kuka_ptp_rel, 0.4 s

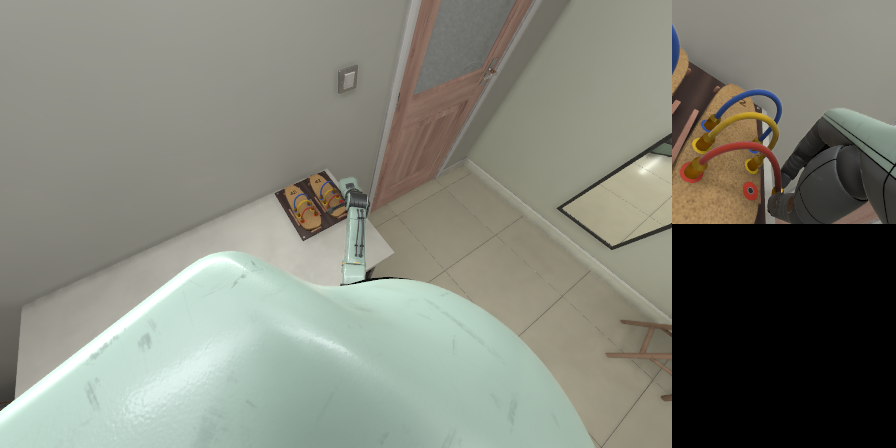R joints -38 15 79 9 -44 -21, 573 433 883, 24 11 -97, 58 78 23, 0, tips 19 42 148, 21 70 150, 8 54 76, -14 51 68. Torso joints 758. Base. Head 43 60. Camera 79 45 1721, 37 34 -87, 68 -74 0

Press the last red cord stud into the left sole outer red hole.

PTP_REL {A1 2.33, A2 1.12, A3 1.00, A4 5.08, A5 -6.19, A6 18.26}
GRIP(0.0)
